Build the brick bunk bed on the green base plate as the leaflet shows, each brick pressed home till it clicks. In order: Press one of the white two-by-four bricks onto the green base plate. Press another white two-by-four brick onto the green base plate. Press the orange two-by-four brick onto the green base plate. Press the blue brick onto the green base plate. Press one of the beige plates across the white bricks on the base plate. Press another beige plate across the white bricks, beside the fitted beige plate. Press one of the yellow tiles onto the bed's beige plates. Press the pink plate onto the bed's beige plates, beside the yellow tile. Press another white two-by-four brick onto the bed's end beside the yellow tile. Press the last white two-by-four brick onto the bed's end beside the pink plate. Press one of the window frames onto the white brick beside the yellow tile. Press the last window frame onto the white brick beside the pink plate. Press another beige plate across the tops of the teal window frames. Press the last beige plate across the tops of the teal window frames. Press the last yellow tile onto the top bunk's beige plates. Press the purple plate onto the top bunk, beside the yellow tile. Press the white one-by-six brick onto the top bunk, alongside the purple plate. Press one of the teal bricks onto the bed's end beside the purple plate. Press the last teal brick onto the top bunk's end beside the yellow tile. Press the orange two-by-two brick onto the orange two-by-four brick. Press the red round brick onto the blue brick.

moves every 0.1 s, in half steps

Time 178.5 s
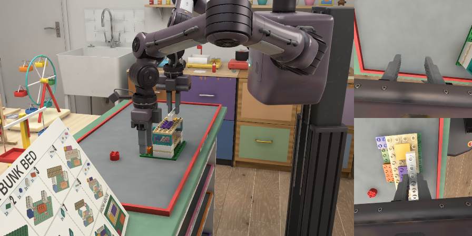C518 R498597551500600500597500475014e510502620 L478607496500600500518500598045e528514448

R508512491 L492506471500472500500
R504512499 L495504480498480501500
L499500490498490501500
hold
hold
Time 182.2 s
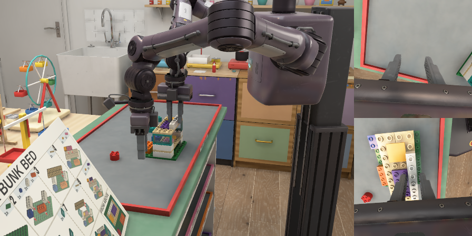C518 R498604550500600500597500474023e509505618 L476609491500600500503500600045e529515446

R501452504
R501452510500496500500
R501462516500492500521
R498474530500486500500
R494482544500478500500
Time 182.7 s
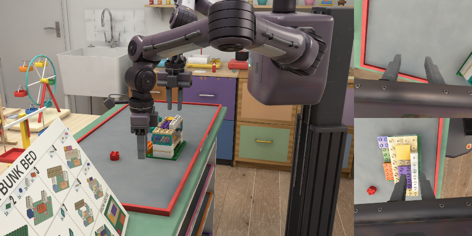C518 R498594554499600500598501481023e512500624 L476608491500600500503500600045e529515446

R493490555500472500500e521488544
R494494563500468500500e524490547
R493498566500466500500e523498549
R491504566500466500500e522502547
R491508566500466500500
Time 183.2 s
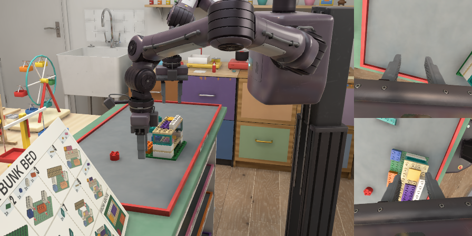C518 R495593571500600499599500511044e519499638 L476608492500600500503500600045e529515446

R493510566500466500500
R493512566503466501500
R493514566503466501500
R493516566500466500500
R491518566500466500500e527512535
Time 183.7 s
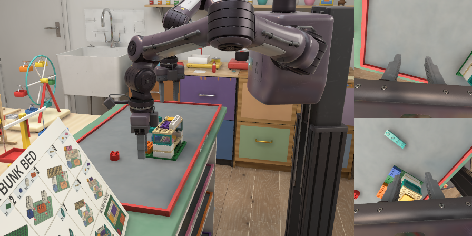C518 R492597589500600499590500543044e527502651 L476609492500600500503500600045e529515446

R491518566500466500500e525510530
R492518564501466502500
R492518564501466502500
R492518564502466499500e520532533
R490516565502466499500
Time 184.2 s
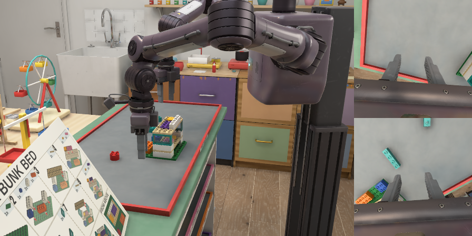C518 R489602608500600499571500570044e534508661 L476609492500600499503501600045e529515446

R492518564500466500500
R493514555501470502500
R496512546501476502500
R498508530501482502500e506522511
R500506519502488499500e498522507
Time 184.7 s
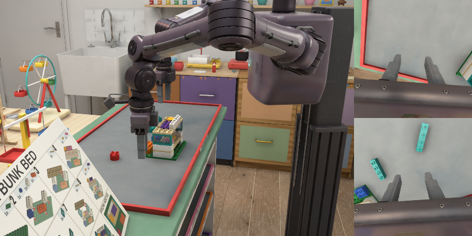C518 R487606622500600499551501586044e540514668 L476608492500600499503501600045e529515446

R501504508e497508503
Re495500497
R502498499
hold
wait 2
R503498497
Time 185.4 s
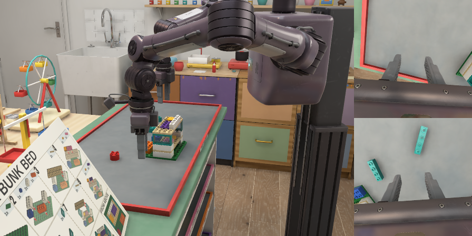C518 R487607623500600500549500587044e540516669 L476608492500600499503501600045e529515446

hold
hold
hold
B500501496
B500502483
B501504466
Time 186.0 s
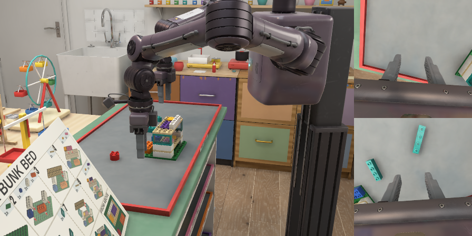C518 R488607624500600500551500586044e543516669 L475609494500600500505500600045e527515447

B501507451
B501508442
B502509438
B502508441
B501507448
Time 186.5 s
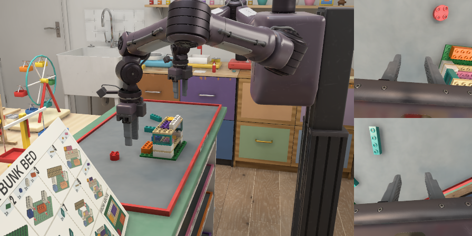C518 R506607642500600500568500573044e569516674 L465608517500600499526501597045e506515460

B501505461
B500503478
hold
hold
hold
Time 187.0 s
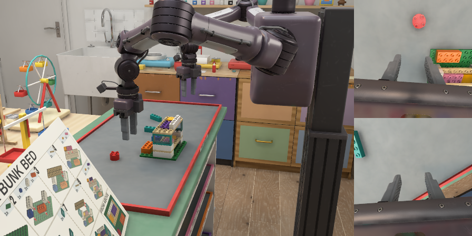C518 R513607647500600500574500568044e578516674 L463608526500600499533501594045e499515466

hold
hold
L505502509500500500485
L507504521
L509506539
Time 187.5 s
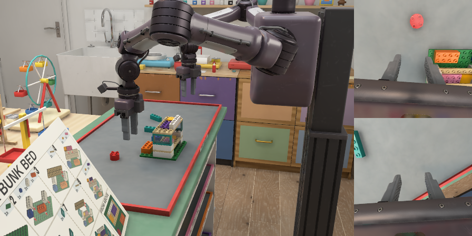C518 R513607647500600500573500568044e578516674 L463609528500600499533501594045e498516468

L513510557
L517512575
L519510587
L520512590
L520514590
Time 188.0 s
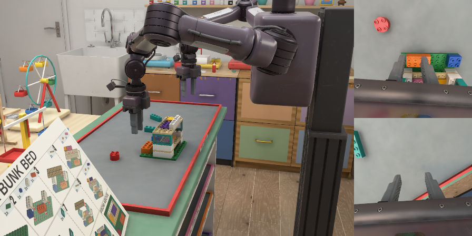C518 R513607647500600500573500568044e578516674 L467612550500600499533501594030e493518485

L519514588e495508584
L519514588
L519514588
L519514588
L519514588
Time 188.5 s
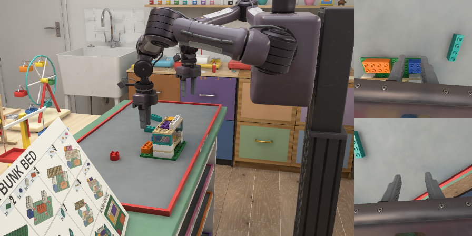C518 R513607647500600500573500568044e578516674 L472617576500600499533501594030e493522509

L519514587
L517512575
L514512561
L510508543503500501500
L506506525
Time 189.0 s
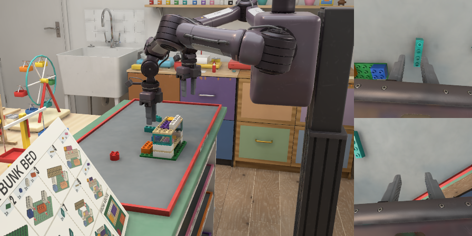C518 R513607647500600500573500568044e578515674 L475621595500600499533501594030e499527529

L503502509
hold
hold
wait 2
L501500496
L502500493
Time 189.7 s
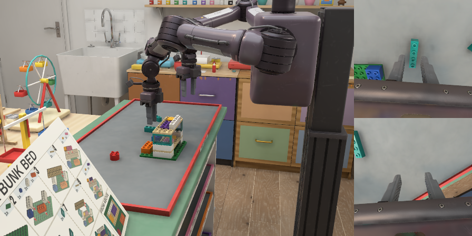C518 R513607647500600500573500568044e578515674 L475621597500600500533500594030e500528530

hold
hold
L501498497
hold
L503504497
L504514499
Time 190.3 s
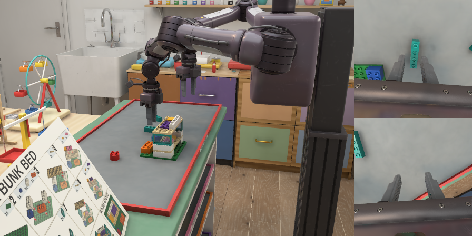C518 R513607647500600500573500568044e578515674 L475622597500600500533500594030e499528530

L504522501500498500500
L504524501
L501520497
L501514496
L501508497
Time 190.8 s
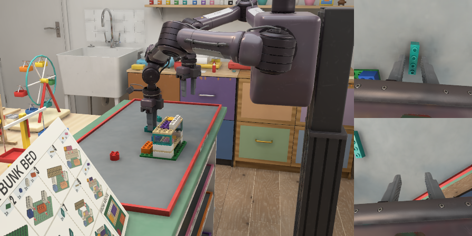C518 R513607647500600500573500568044e578515674 L476628597500600500532500595030e500532531

L501502497
hold
L503498497500500500478
hold
hold
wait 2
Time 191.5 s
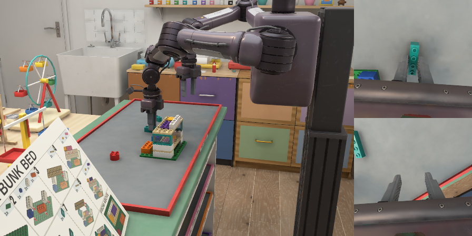C518 R513607647500600500573500568044e578515674 L476628597500600499533500595015e500532531

hold
L501494497
L501478497
L503458495
L504442486
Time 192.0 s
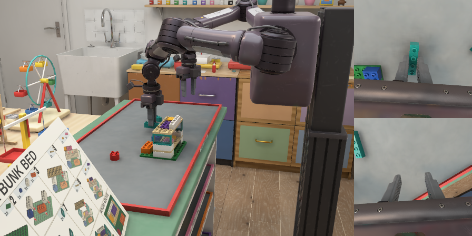C518 R513607647500600500573500568044e578515674 L476622597500600500533500595015e500530530

L505430477e494454477
L508424461e495432461
L512420447500498500500e497424448
L515422432e496430434
L517428418499496498500e497440423
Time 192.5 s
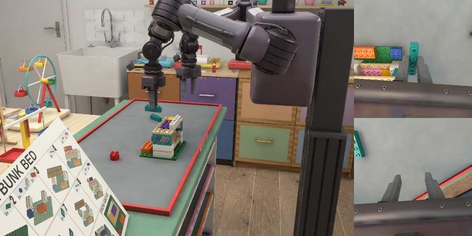C518 R513607647500600500573500568044e578515674 L478601583499600500531500595015e498511516

L517440414e505442420
L518454416499498498500e508454423
L518466416500496500500e506470424
L518476416
L518484416499498498500
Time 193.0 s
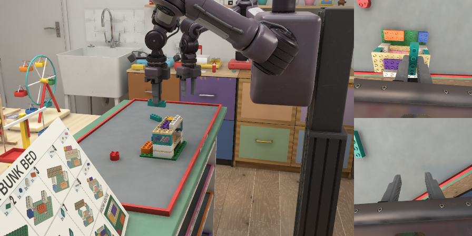C518 R513607647500600500573500568044e578515674 L483590560499600500528500596015e500500492

L518492416499496498500
L516498416
L517504418498498501500
L515508427498498501500
L514514440500498500500
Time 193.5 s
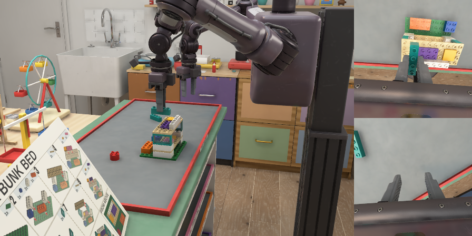C518 R513607647500600500573500568044e578515674 L487591539500600500526500597015e503501471

L509518457e510508467
L504522473500498500500
L502526489
L503530497
L504528499
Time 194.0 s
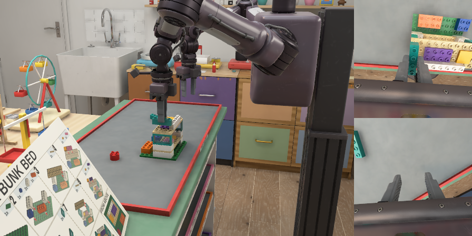C518 R513607647500600500573500568044e578515674 L488599534500600500525500597015e504504465

L501522497500500500500
L501512497
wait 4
L502498499
hold
hold
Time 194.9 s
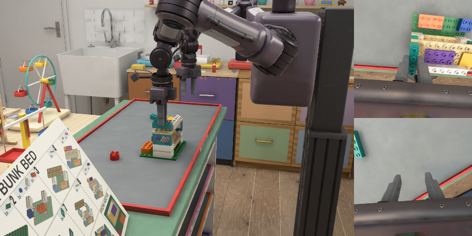C518 R513607647500600500573500568044e578515674 L488601534500600500525500597015e503506466

L500504500
L500510500500502500500
L502510499
L501510497
L501512497
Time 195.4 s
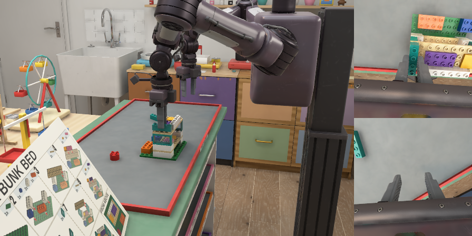C518 R513607647500600500573500568044e578515674 L488603535500600500526500597015e502507467

L501514497
L501518497
L501522497
hold
hold
hold
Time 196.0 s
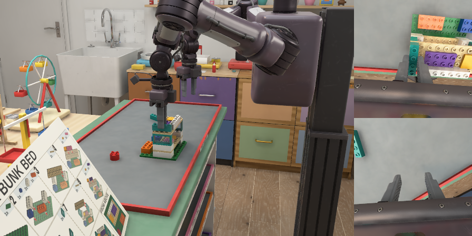C518 R513607647500600500573500568044e578515674 L488603535500600500526500597015e502507467

L503510497
L503500497
L503496497
L503492497
hold
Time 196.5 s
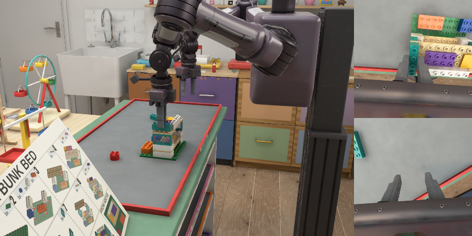C518 R513607647500600500573500568044e578516674 L488602535500600500526500597015e502507466

hold
L502498499
hold
hold
hold
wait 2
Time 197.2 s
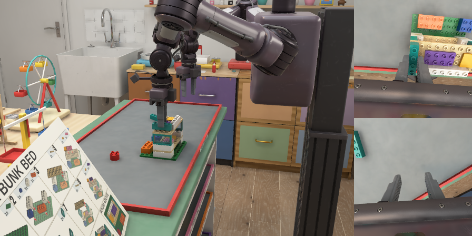C518 R513607647500600500573500568044e578515674 L488602535500600500526500597015e502507466

L501500497
hold
L501504497
L501508497
hold
L500500500
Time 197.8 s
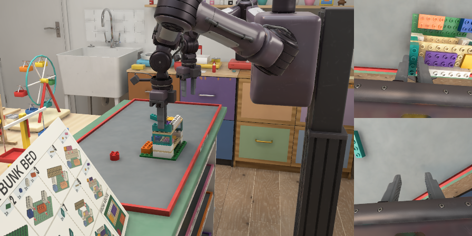C518 R513607647500600500573500568044e578515674 L488603534500600500526500597015e502507466

L499500498
L501500497
hold
L503500497
L504500499
hold
L502506499
L502512499
L501516497
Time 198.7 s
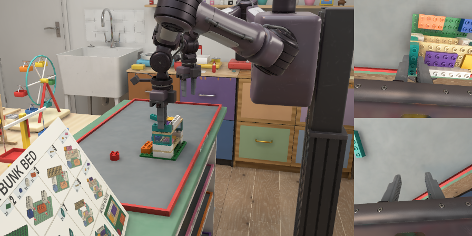C518 R513607647500600500573500568044e578515674 L488604535500600500526500597015e502507467

L501516497e497502505
L501514497
hold
hold
L501508497
L501502497500498500510
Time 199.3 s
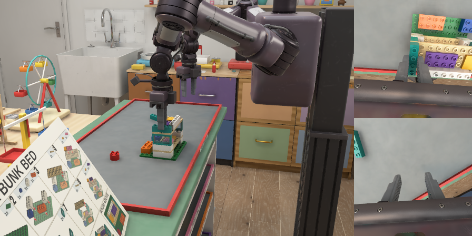C518 R513607647500600500573500568044e578516674 L488604535500600500526500597015e502507467

L502502499500498500509
hold
hold
R501498497500500500485 L503494497
R494504494 L503472497
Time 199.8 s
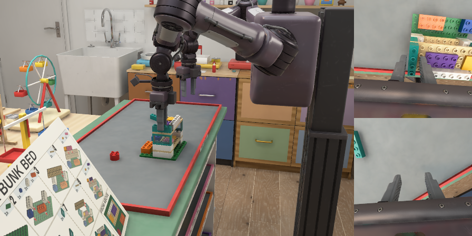C518 R513607647500600500573500568044e578516674 L488604535500600500525500597024e502507467

R482512491 L499454496
R464516487 L493456492500502500500
R447520480 L485470486500502500522
R432524473e425510477 L469486477500502500500
R422526469 L455496467499504498500
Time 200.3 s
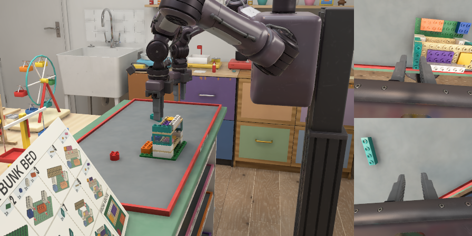C518 R501612643501600500573500568029e564515670 L484595532499600500526500596024e505504464

R418526469 L442504459500506500500
R420524470 L433512451500506500500
R432522473 L430520448500506500500e499510492
R442520478 L430524448501506502500e496510499
R461516486 L430528450501508502500
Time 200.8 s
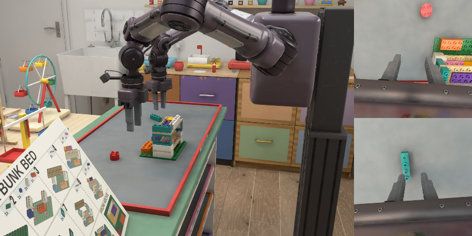C518 R480619635501600500573499568029e544519658 L465599519500600500532500595046e506506460

R478512491 L430532450500508500500
R490508497 L429534452501506502500
L431536452499506503500e479534513
R503498501501500502500 L430536450498506501500e476542517
L428536450500506500500e475544521
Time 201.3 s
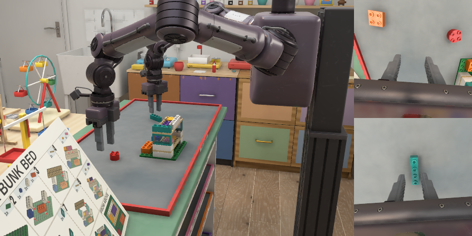C518 R477621634500600500573500568029e541520656 L445610504501600500538500592046e501514462

L429534452501506502500e474540530
L431532454499506503500e472546537
L439530457499506503500
L452526465501504502500
L467518477501504502500
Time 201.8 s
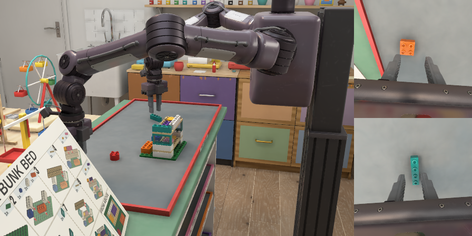C518 R476621634500600500573500568029e541520656 L427619492500600500543500590046e495525470

L482514485
L494508494
hold
hold
hold
hold
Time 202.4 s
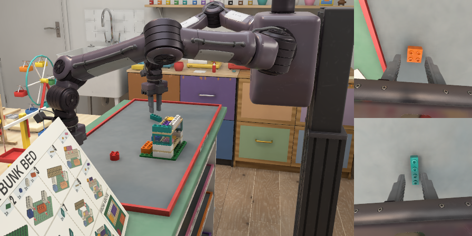C518 R477621634500600500573500568029e541520656 L424621490500600500544500590046e494527473

L504498501
R503500503
L504498501
hold
L504498501
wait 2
R503510503500502500500
